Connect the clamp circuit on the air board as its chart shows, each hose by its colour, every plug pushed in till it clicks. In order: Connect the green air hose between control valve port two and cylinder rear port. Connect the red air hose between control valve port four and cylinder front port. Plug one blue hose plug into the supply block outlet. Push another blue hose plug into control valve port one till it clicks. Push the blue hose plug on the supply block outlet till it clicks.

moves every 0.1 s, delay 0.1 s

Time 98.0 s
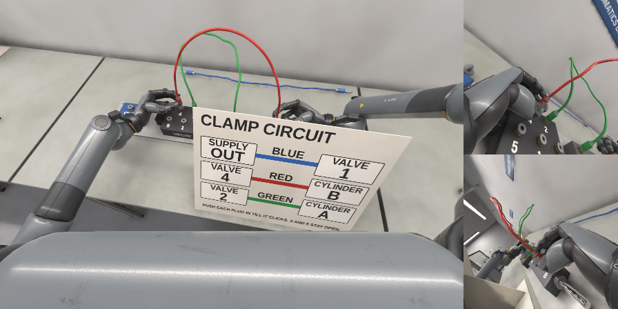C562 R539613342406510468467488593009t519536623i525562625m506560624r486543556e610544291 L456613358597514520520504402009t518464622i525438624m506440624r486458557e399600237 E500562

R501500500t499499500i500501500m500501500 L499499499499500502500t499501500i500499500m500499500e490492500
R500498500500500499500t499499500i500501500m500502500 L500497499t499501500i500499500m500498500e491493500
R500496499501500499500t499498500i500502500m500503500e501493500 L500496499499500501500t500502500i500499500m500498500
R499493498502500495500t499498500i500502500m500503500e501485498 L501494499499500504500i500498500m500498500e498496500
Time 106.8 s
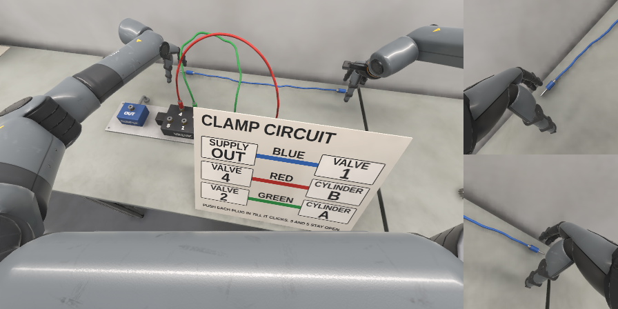C562 R610622385505600502534497594087t517495624i528598625m506599624r487540567e613533285 L450625409497600504463502407087t516505624i528401625m506401625r487459567e417569300 E500562

R500519505 L519516502
R499516503 L510513501
R499511501 L503510500
R500507500 L501507500
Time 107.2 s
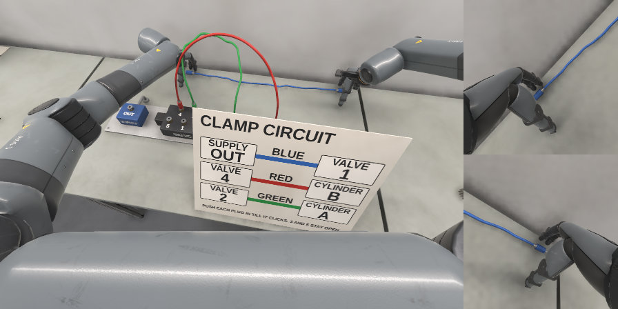C562 R610630387505600502534496594087t517495624i528598625m506599624r487540567e611538288 L457632410497600504463503407087t516505624i528401625m506401625r487459567e422572301 E500562

R500504500
Lt501500500
hold
hold
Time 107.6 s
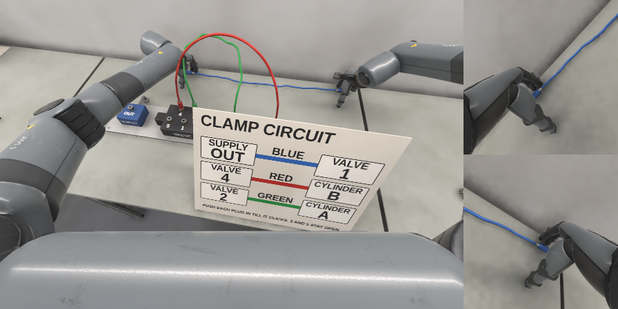C562 R610631387505600502534496594088t517495624i528598625m506599624r487540567e611538289 L457633410497600504463503407088t516505624i528401625m506401625r487459567e423572301 E500562

hold
Rt500504500i500496500m500495500 Lt501496500i500504500m500504500
hold
Rt500504500i500497500m500495500 Lt501495500i500504500m500504500
Rt500505500i500497500m500496500 Lt500494500i500504500m500504500
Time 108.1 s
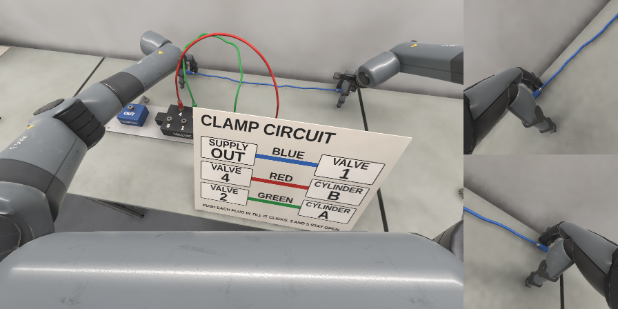C562 R610631387505600502534497594082t516496624i528595625m506595624r487540567e611538289 L457632410497600504463503407083t516504623i528405625m506404625r487459567e423572302 E500562

Rt500505500i500497500
Rt501504501i500500499 Lt501492501m500503500
Rt501511501i500497500m500495500r500500498 Lt501484501i500506500m500507499r500500497
Rt501517501i500494501m500492500r500500497 Lt501481501i499508500m500508499
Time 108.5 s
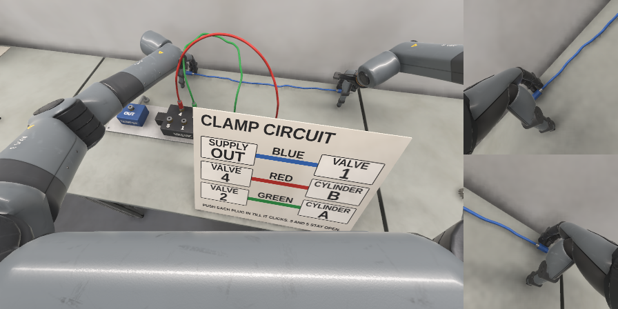C562 R610631387505600502534497594077t516499624i528592625m506591624r487540567e611538289 L457632410497600504463503407076t516501623i528409625m506409625r487459566e423572302 E500562

Rt501523500i499490501m500489499r500500497 Lt501477500i499510500m500510499r500500497
Rt502529497i499486500m500486498r500500497 Lt502471496i499514499m500514498r500500497
Rt502526495i499486498m500487497r500500497 L500504502t502477496i499513499m500512499r500500497
Rt500489500i500502499m500505501r500500503 Lt500514500i500495500m500495501r500500504
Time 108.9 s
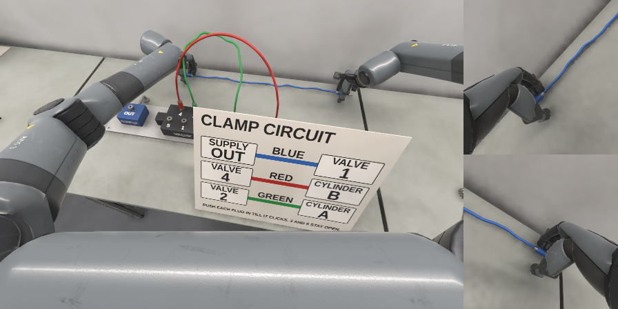C562 R610631387505600502534497594036t518525623i526579625m506577623r487540563e611538289 L457632411497600504463503407033t517473622i526423624m506423623r487459562e423572302 E500562

Rt499475501 Lt499527502
Ri501509500 Li501489500
Rt499483500i500503500 Lt500517500i500497500
Rt499490499
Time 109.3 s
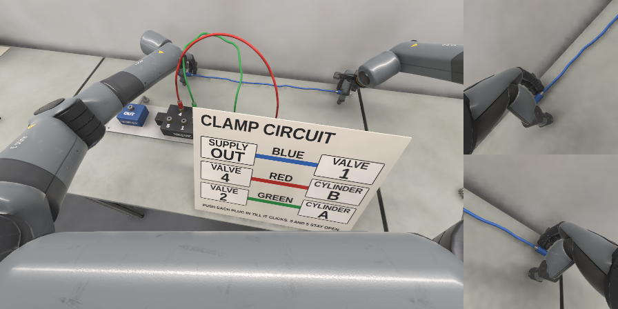C562 R610631387505600502534496594061t517507623i527584624m506584624r487540566e611538289 L457632411497600504463503407061t517493624i527415625m506416624r487459567e423572302 E500562

R500502501t500505500i499495500m500495500 L499504501t500494500i500505500m500505500
R501503501t500509500 L499504502t500494500
R501503502t500513501i499490500m500491500 L499504503t500487500i499509500m500509500
R501504504t500513500i499489500m500489500 L501505505t500487500i499512500m500511500
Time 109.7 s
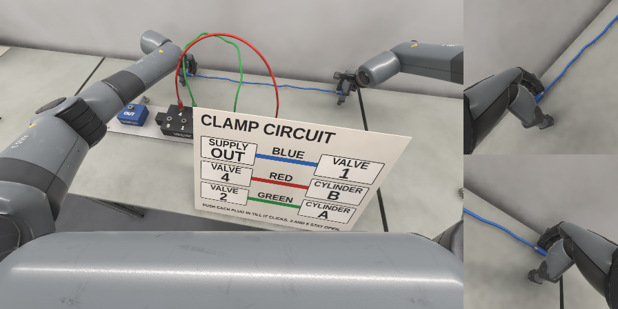C562 R610631388505600502534496594052t516510623i526578625m506578624r487540566e611539290 L457632412497600504463503407054t517492623i526421625m506422624r487459567e425571303 E500562

Rt501512500i500495500m500495500 L501505505t500487500i500505500m500505500
R501505503t501511500i500496500m500495500 Lt501488500i500505500m500505500
Rt501502500m500498500 Lt501500500i500501500m500501500
Rt502511498i499492499m500493498r500500498 Lt501493499i499506499m500505499r500500499
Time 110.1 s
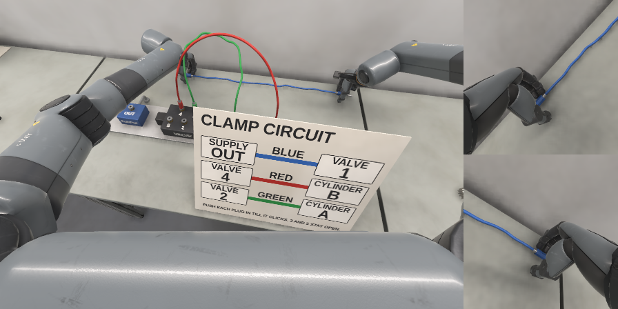C562 R610631389504600502534497594037t516517624i526571625m506571625r487540566e611539290 L457632413497600504463503407038t516483624i526428625m506429624r487459567e426571304 E500562

Rt503522495i499488497m500488496r500500497 Lt502483497i499511498m500510497r500500497
Rt503526494i499488497m500488496r500500497 Lt503473494i499514497m500513496
Ri500494498m500494498r500500497 Li499509497m500509497r500500497
Rt499490503i501509502m500509503r500500503 Lt499507503i501492502m500492503r500500503
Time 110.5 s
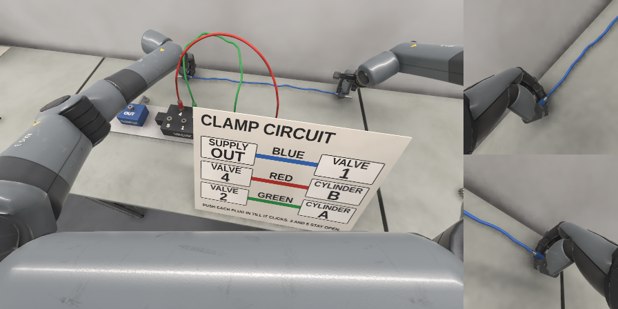C562 R610632388505600502534496594011t518534620i525561623m506561622r487540563e610539290 L458633412497600504463503407010t518466620i525439623m506440621r487459563e426571303 E500562

Rt499487504i501511503m500511504 Lt499512504i501489502m500489504
Rt498485504i501511502m500511503 Lt499514504i501489502m500489503
Rt499487503i500503501m500503501 Lt499513502i500497500m500497500
Rt499489502i500498500m500498500 Lt499512502i500501500
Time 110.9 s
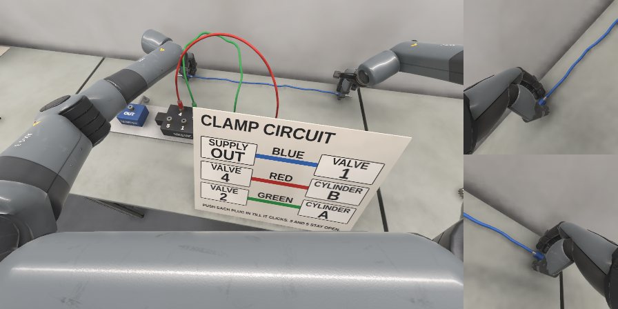C562 R610631389504600503534496594030t517526624i526573625m506573625r487540567e610539290 L458632413498600505463503407028t517473624i526428625m506429625r487459567e426571303 E500562

R500505499t499490501m500497499 Lt499511501
R500505499i500498499 L499505500m500501500
R501503500 L498503501
R501501500 L497502502t500506500
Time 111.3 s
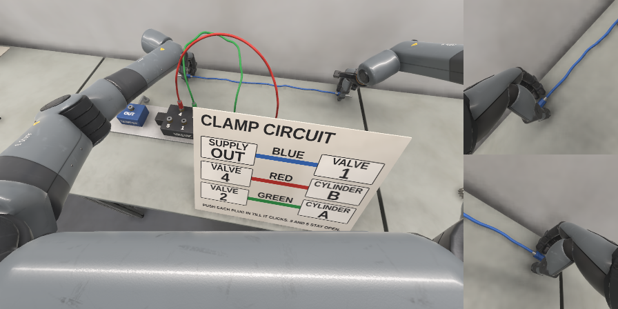C562 R610631389504600502534496594031t516522624i526569625m506570624r487540567e610539290 L458632413498600504463503407032t516479624i526430625m506430624r487459567e426571303 E500562

R501501500t500495500 L496502503t500504500
R501502500t500505499i500497500m500497500 L496502502t500494500i500504500m500503500
R501503500t501509499i500499500m500498500 L497503500t500492499m500504500
Rt502519496i500495499m500495498r500500498 L498504500t500492499
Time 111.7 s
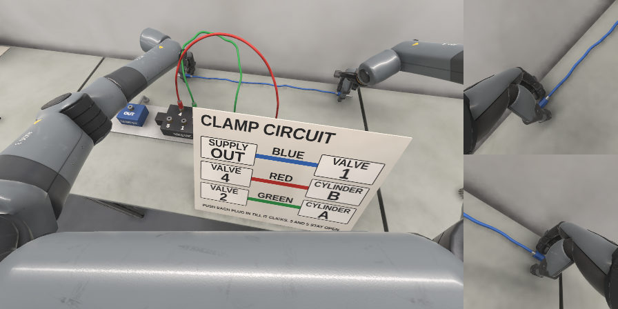C562 R610631389505600502534496594030t516521624i525568624m506568624r487540567e611539290 L456632413497600504463503407029t517479624i525433625m506433624r487459567e427570304 E500562

Rt503527492i499490497m500490496r500500497 Lt500494499m500501500
Rt502525492i499489497m500489496r500500497 Lt501490498i500504499m500503499r500500498
R500501501t501514496m500493498r500500497 Lt501484496i499507498m500506498r500500497
Rt501512496r500500497 Lt502482495i499508497m500507497r500500497
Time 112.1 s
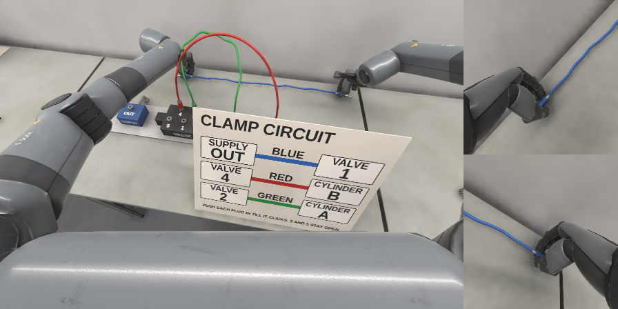C562 R610631389505600502534496594010t518537621i525563623m506563623r487540563e611539289 L456632413497600504463503407015t517469622i525437624m506437623r487459565e427570304 E500562

Rt502517493i499490497m500491497r500500497 Lt502479492i499511496m500510496r500500497
Rt502518492r500500497 Lt503480492i499513495m500509496r500500497
Rt502520492i499488497m500488496 Lt503480493i499514496r500500497
Ri499487496r500501497 Li499515496m500509497r500500497
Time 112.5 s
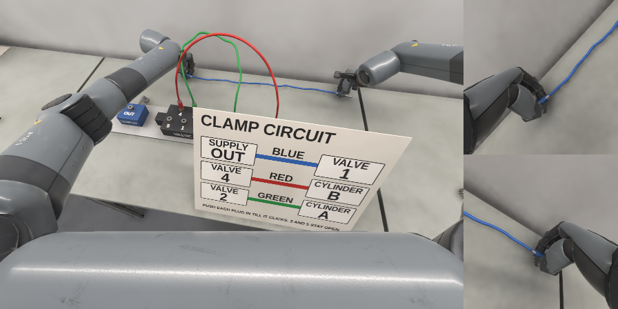C562 R610631389505600502534496594009t518537621i525563623m506563623r487540560e611539289 L456633413498600504463503407010t517465621i525437623m506440622r487459562e427570303 E500562

Rt502520492m500487495 Lt503479492m500510496r500500497
Rt502521491i499487496 Lt504478492i499516495m500511496
R497498500500499502500r500501499 L497499500499500498500t504477491r500499498
R487487500501498507500 L487490499496501493500
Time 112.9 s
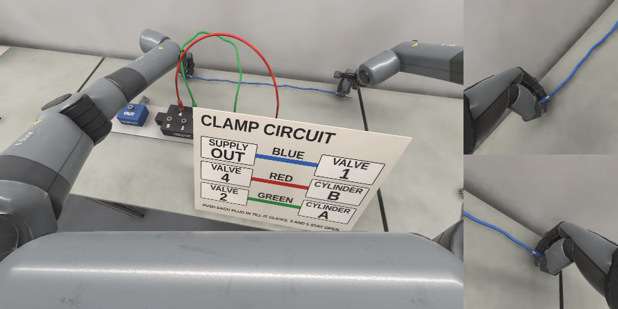C562 R610631388504600502533496594009t517537621i525562624m506562623r487542557e611539289 L456632413499600504463503407009t516465622i525439624m506441623r487459558e426570303 E500562

R475473500503497512500 L477477499494501489500
R467459499504497514500 L472463498494500486500r500499499
R464449499504497513500 L470456497494498485500
R464445499505498513500 L472452498495496485500
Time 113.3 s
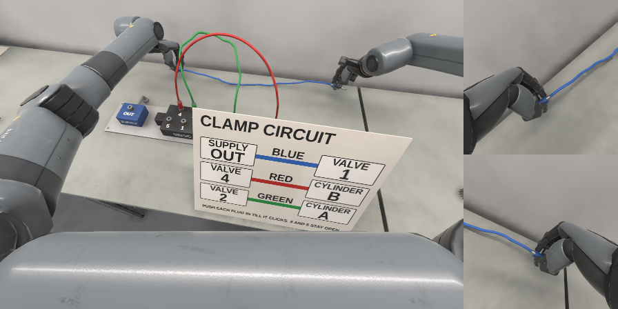C562 R596615389485599508530497595009t517536621i525562624m506561623r487542557e616534282 L445619412518598495464502407009t516466622i525439624m506441623r486458557e421564304 E500562

R467445499506500513500 L475451498495495485500
R468444498506501513500e506481485 L478451498496495486500e485479498
R468445497506501514500e504483487 L479453497497494487500
R467446495506501515500 L479453495498493486500
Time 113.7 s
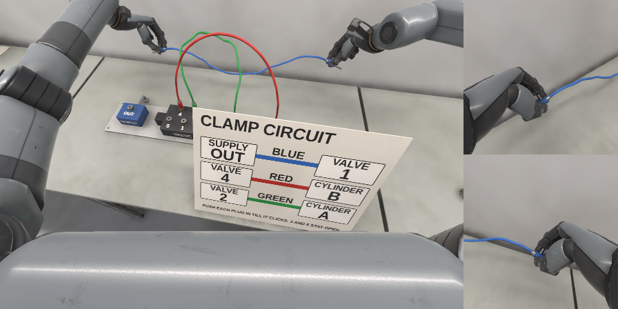C562 R581590388466593517531494595008t517536621i525562624m506561623r487542557e618525275 L436597411539592492472504404009t516466622i525439624m506441623r486457557e414555303 E500562

R466447493506502516500 L480455492498493485500
R465448491505503517500 L482457489497493485500
R464451489505504517500 L484461486497493484500
R462454486504505518500 L485464484498494482500
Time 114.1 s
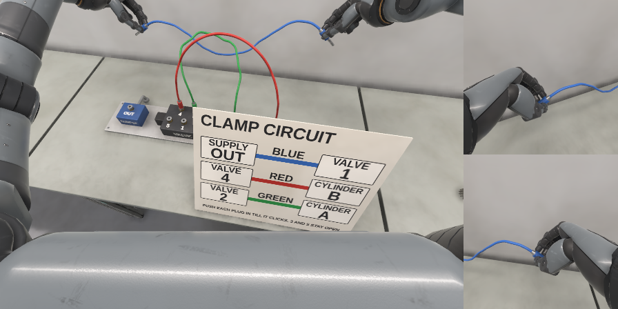C562 R565567385446580527537494593008t517536621i525562624m506561623r487542557e620521269 L429577407560580494484505401009t516466622i525439624m506441623r486457557e405553297 E500562

R459455484503506518500 L485465482498494481500
R457456483501508517500 L487467480498493481500
R454459482499510517500e494484500 L488470479498492481500e474505472
R451463481497513515500 L490475480499491480500e474506469
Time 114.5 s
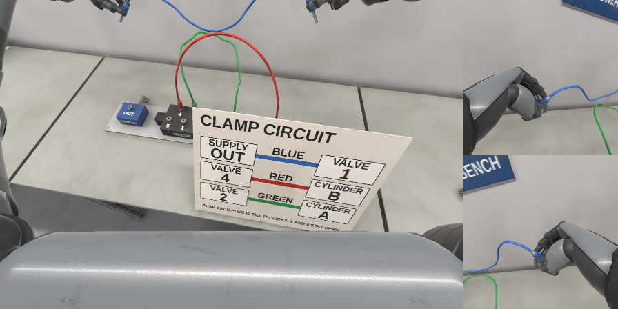C562 R546547377431562536549504587008t517536621i525562624m506561623r487542557e619515267 L423562398580560500497505400009t516466622i525439624m506441623r486457557e393555287 E500562

R447470482497516512500 L492480482499491480500
R446480485500521509500 L495488485499490482500
R446489487505524507500 L497495488500490483500
R447497488513524507500e454479544 L499501490500490483500
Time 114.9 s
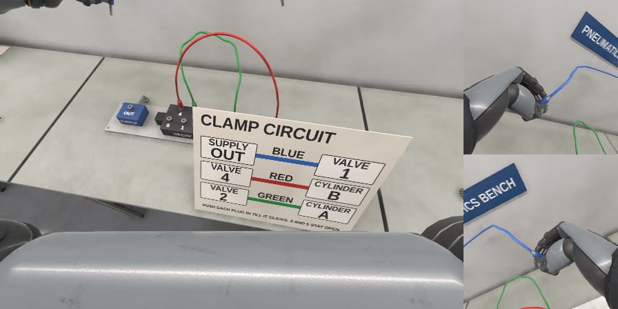C562 R525537371434553553568513572008t517536621i525561624m506561623r487542557e613509274 L421555393591539512511503401009t516466622i525439624m506441623r486457557e386558276 E500562

R447502489520522507500e443483548 L501504491500489484500
R452505490524517507500t503523491i499487496m500488495r500501500e439493546 L502505491501490486500
R458507492523512507500e439503540 L502504492501491488500t505476490m500510495
R467507494517510506500e447505530 L502503494500493491500
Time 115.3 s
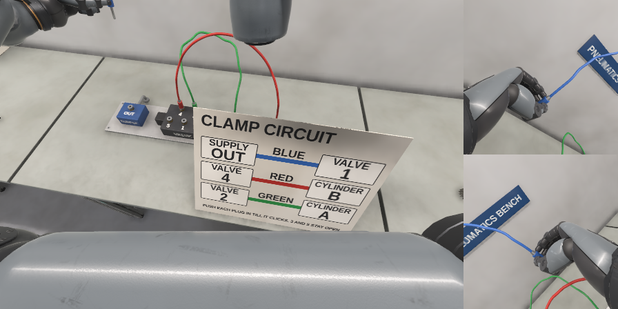C562 R505537367449526582585502552008t517537622i525561624m506561623r486543557e591503293 L422556389595517527528499404009t516466622i525439624m506441623r486457557e382562264 E500562

R478505496511508505500e458501517 L502501496500495494500
R489502498e476499507 L502500498500497496500
R497501499501501501500
hold
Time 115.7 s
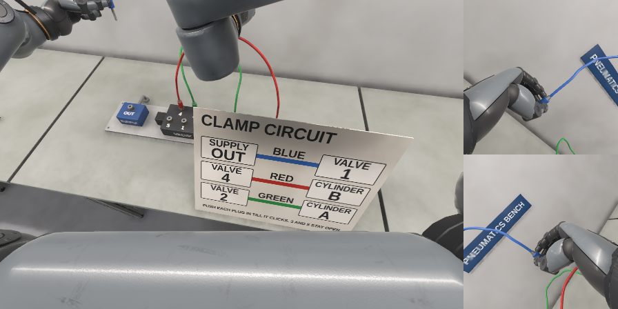C562 R496538366456512589590500544008t517537622i525561624m506560623r486543557e573503302 L422556388594509534534496406009t517466622i525439624m506441623r486457557e380562259 E500562

hold
hold
hold
hold
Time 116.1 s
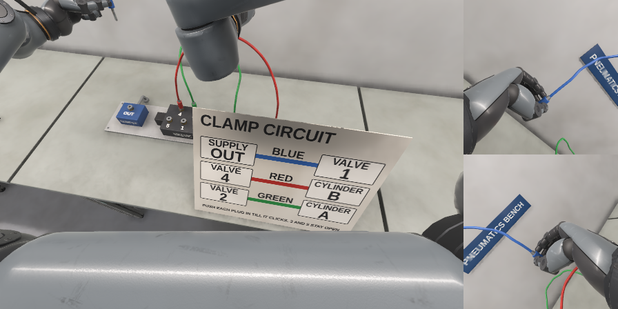C562 R496538366456512589590501544008t517537622i525561624m506560623r486543557e573503302 L422556388594509533534496406009t517466622i525439624m506441623r486457557e380562259 E500562

R500500499
hold
R500500500
hold
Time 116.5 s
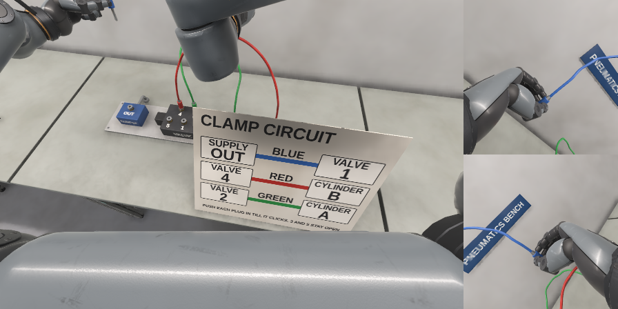C562 R496539366456512589590501544008t517537622i525561624m506560623r486543557e573503302 L422556388594509533534496406009t517466622i525439624m506441623r486457557e380562259 E500562

hold
hold
B495500504
B483500513
B469499526
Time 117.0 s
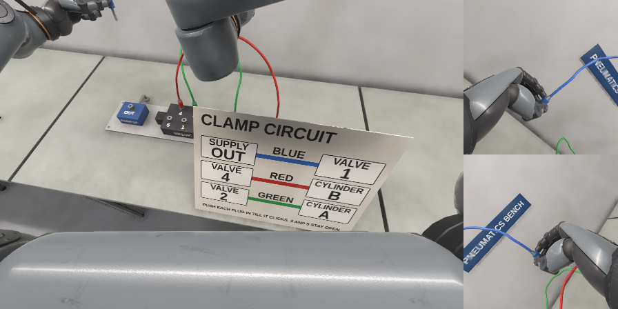C563 R496539366456512589590501544008t517537622i525561624m506560623r486543557e573503301 L422556388594510533534496406009t517466622i525439624m506441623r486457557e380562259 E500562

R498496492 L498496493 B456498537
Rt504523490i499486495 L497495490t505477491i499515494 B448498543
L498496491 B446498542
B449498540
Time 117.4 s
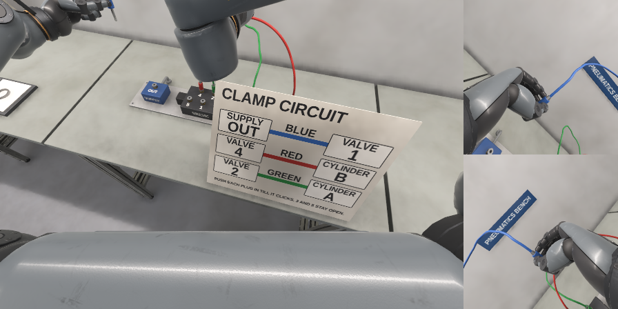C562 R496538366456512589590500544008t518537622i525561624m506560623r486543557e575503304 L422556388594509533534496406009t517466622i525439624m506441623r486457557e381562264 E500562

B458498533
B471499521
L502503505 B486500508
R502502505 L502503505
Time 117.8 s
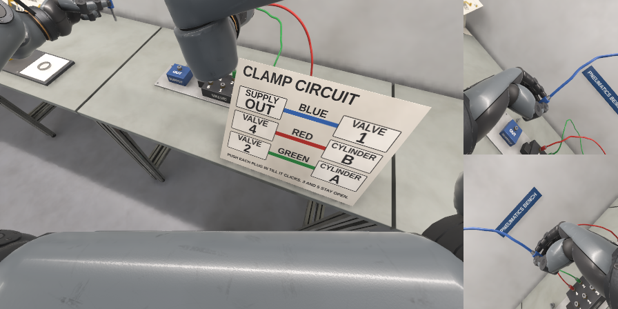C562 R496538366456511589590500544007t518537622i525561624m506560623r486543557e573504304 L422555388594509534534497406009t517466622i525439624m506442623r486457557e380562261 E500562

hold
hold
hold
hold
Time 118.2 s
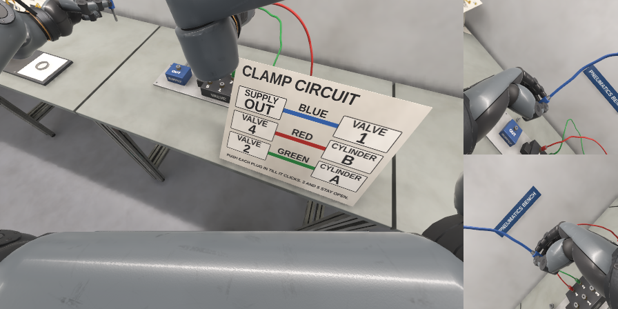C562 R496539366456512589590501544007t518537622i525561624m506560623r486543557e573503301 L422556388594510533534496406009t517466622i525439624m506442623r486457557e379562259 E500562

R499499498
hold
hold
hold
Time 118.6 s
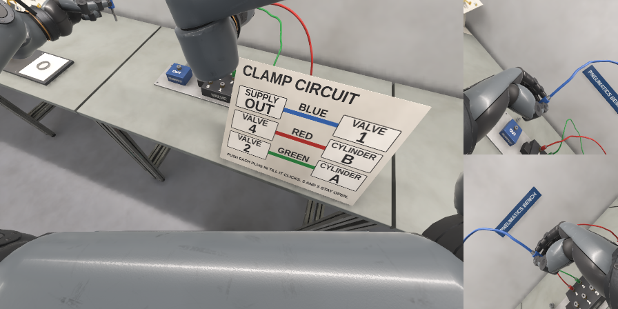C562 R496539366456512589590501544007t518537622i525561624m506560623r486543557e573503302 L422556388594509533534496406009t518466622i525439624m506442623r486457557e380562259 E500562

hold
hold
hold
hold
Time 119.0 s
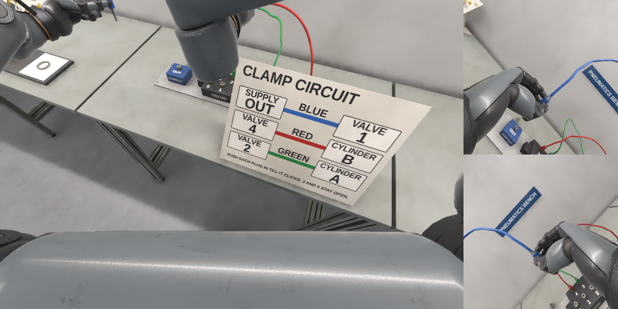C562 R496539366456512589590501544007t518537622i525561624m506560623r486543557e573503302 L422556388594509533534497406009t518466622i525439624m506442623r486457557e380562259 E500562

hold
hold
hold
hold
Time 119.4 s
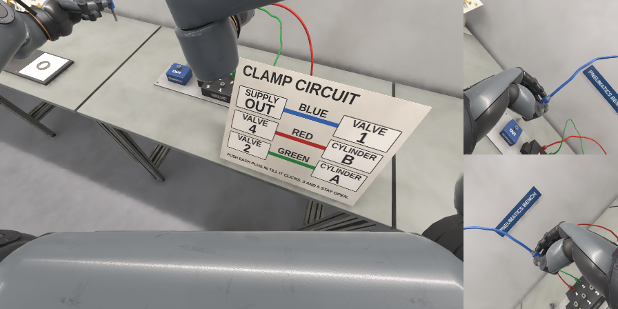C562 R496539366456512589590501544007t518537622i525561624m506560623r486543557e573503302 L422556388594509533534496406009t518466622i525439624m506442623r486457557e380562259 E500562

R493510507497506500500e480502506 L506509507498500501500
R485522515494512500500e461510513 L512520514495500503500
R476532523492515500500 L516531522494501503500
R473540527491517501500 L518538526495501502500
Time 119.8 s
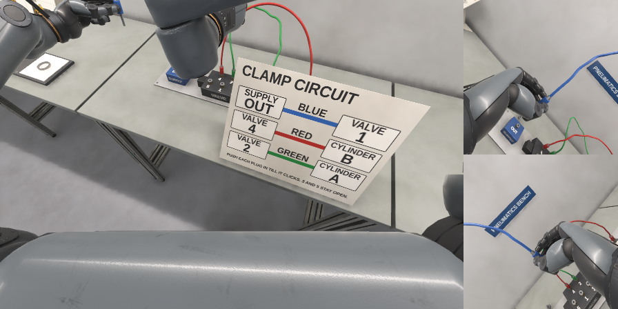C562 R490547372470519594595504530007t518537622i525561624m506560623r486543557e558509307 L427564394594514532533492406009t518466622i525439624m506442623r486457557e382563266 E500562

R477546525493517501500t502523490 L521540525497501502500
R485550521496516500500 L522540522499501502500
R495552515501512498500t502524490i499485494m500488495 L522539518502501501500
R503555510505509497500 L521538514504500499500
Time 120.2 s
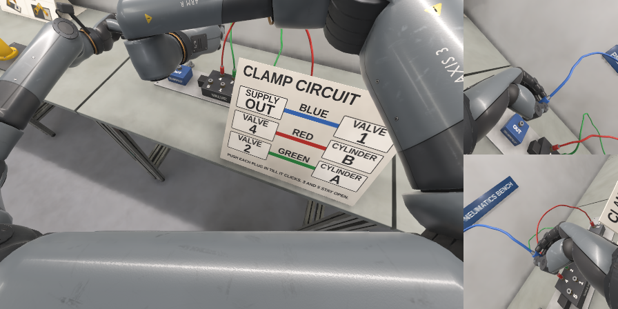C562 R484570382493525597600505506007t518537622i525561624m506560623r486543557e537526309 L436582403594516529531491405009t518466622i525439624m506442623r486457557e392573276 E500562

R510557507508505496500t502522491i499486495m500489496 L519537512506498498500
R514556505509502495500t502511496i499493498 L517536510507497498500
R515550503509499496500t502512495i499492498m500496499 L516532507507498498500
R497486498498500501500t499493505i500501502m500502504r500497510 L497491497498501501500
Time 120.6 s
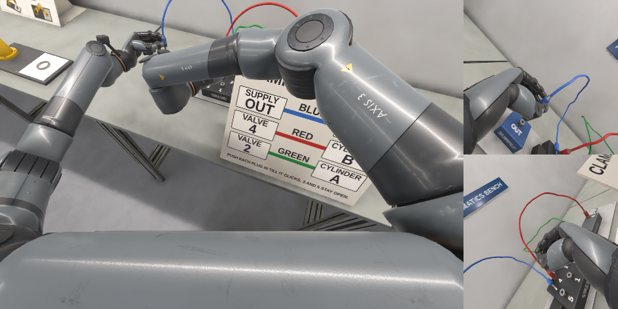C562 R490594384499512599600497501000t517547619i524556623m506552621r486543557e530544308 L444597408594510533533500406009t518466622i525439624m506442622r486457557e405586280 E500562

Rt499494504i500499501m500501503
Rt500497503i500497501m500499502
Rt500500501i500495500 Lt503476491m500508497
Rt501506498i500497499m500497499
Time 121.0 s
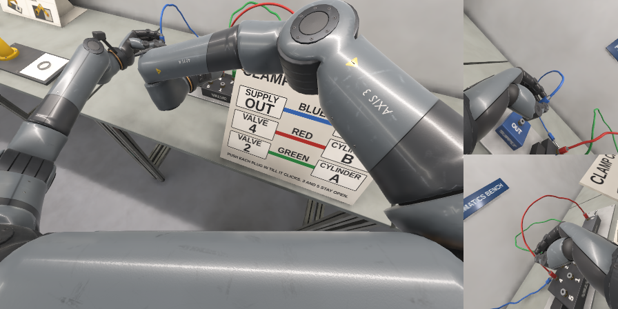C562 R487584384499517599600500501000t517542624i524555625m506553625r487540566e531538310 L441591407594513531532496405009t518466622i525439624m506442622r486457557e400582280 E500562

Rt502518493i499491496m500491496r500500498
Rt504527487i499486494m500487493r500500497
Rt504528486i499485493m500487492r500500497
Rm500488493r500500497
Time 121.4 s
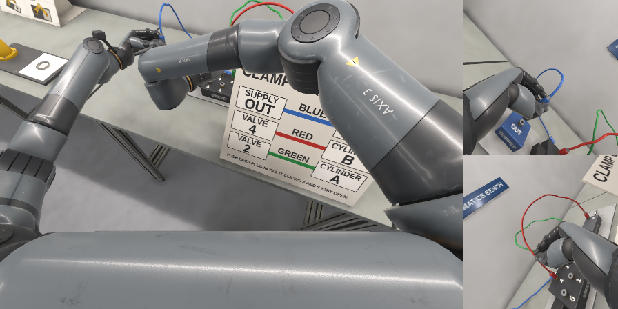C562 R487585384499518598600500501000t517545622i524553625m506549624r487540564e531537309 L441592407594513531532496405009t518466623i525439624m506442623r486457557e400582278 E500562

Rr500500497
Rr500500497
Rr500500497
Rr500500497
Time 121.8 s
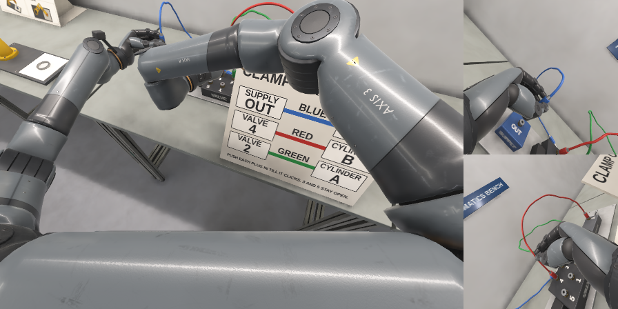C562 R487585384499518598600500501000t516546622i524554624m506549623r487540560e531537308 L441592407594513531532496405009t518466623i525439624m506442623r486457557e400581278 E500562

Rr500501498
Rr500501498
R500500500r500501499
Rr500501499
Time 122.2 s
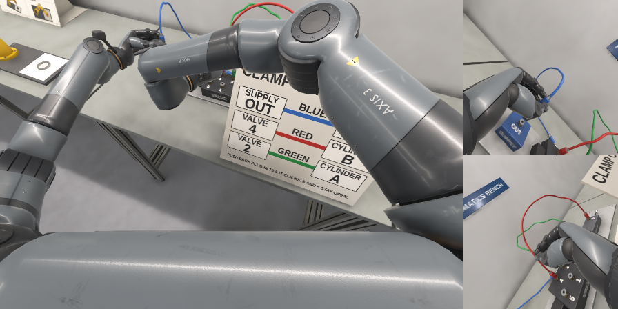C562 R487585384499517598600500501000t516546622i524554624m506549623r487541558e531537309 L441592407594513531532496405009t518466623i525439624m506442623r486457557e400582279 E500562

Rr500501499
R498499497501499500500t503518491i499491496m500494496r500501501 L502502500501500499500t502476490m500509496
R495499493502497500500t501497499i501507501m500510501r500499505 L504507501502499499500
R492500490503496499500t500476502i502519501m500519502r500498508e494493497 L506511503503499499500
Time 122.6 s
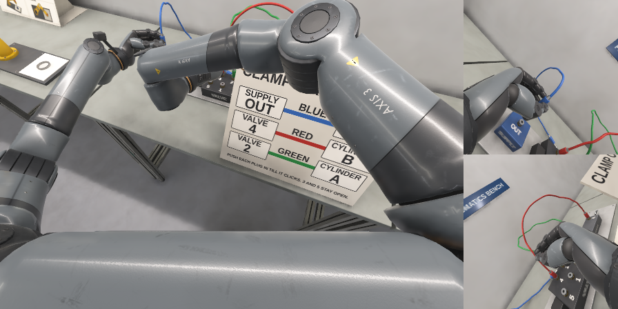C562 R486584383498516599600500502000t517546622i524554625m506550623r487542558e531537309 L442593407594512531532496405009t517466623i525440624m506442623r486457557e400582279 E500562

R490500487504496499500t500472502i502524501m500523501r500498508e488491495 L507513504504499498500
R487499486504496499500t500476501i501515499m500517500e487490493 L508515504504499498500
R488499486504495498500m500510500e485490493 L507515504504499498500
R489499487504495498500e487491493 L507513504504499499500
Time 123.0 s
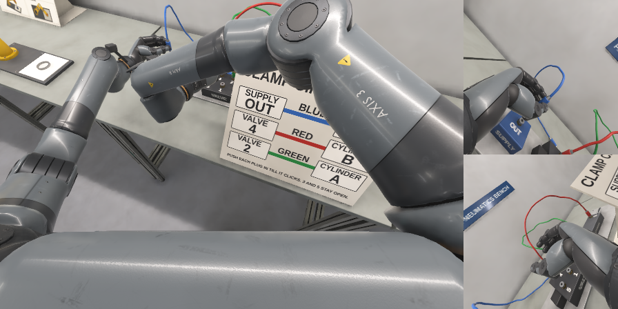C562 R481584377491510599599497510040t517518623i526576625m506575624r487540566e525533306 L445599409594507534534502406009t517466623i525440624m506442623r486457557e409589281 E500562

R491499488504496499500e489494494 L508512503503499499500
R492500489503497499500e494498496 L507510503503499499500
R494500492502498499500e498502499 L505508502
R497499496502499500500e500502500 L503504501
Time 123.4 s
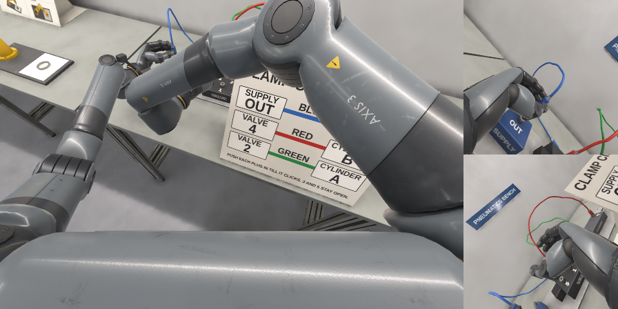C562 R477583372486506599599495514043t517517623i526576624m506576625r487540567e522531304 L448603410594504535535505406009t517466623i525440624m506442623r486457557e414591282 E500562

hold
R500500499
hold
hold
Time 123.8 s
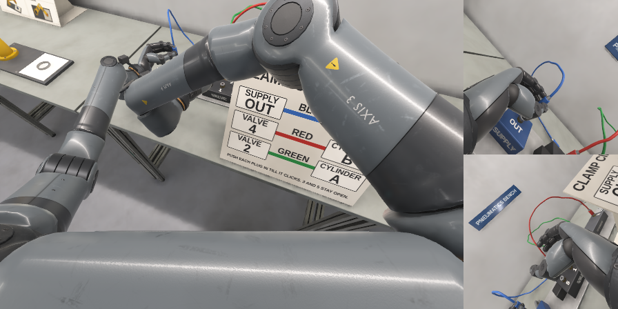C562 R476583372485504599599495515043t517517623i526576624m506576625r487540567e522532304 L448604410594504535535505406009t517466623i525440624m506442623r486457557e415592283 E500562

R500500500
L500502500501500499500
L498507500502500499500
L497511501503500499500
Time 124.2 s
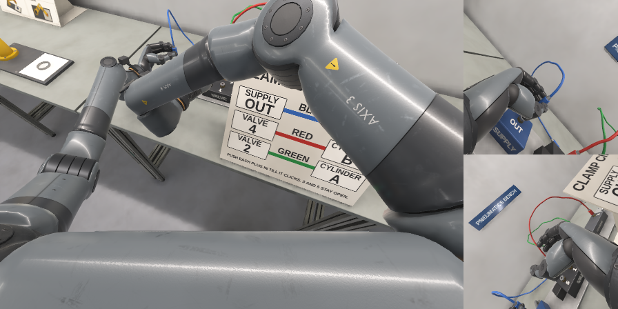C562 R476583372485504599599495515043t517517623i526576624m506576625r487540567e522532304 L448606411594503535535506406009t517466623i525440624m506442623r486457557e417592283 E500562

R500500500 L498510501
L500507500
L500506499
L500506499
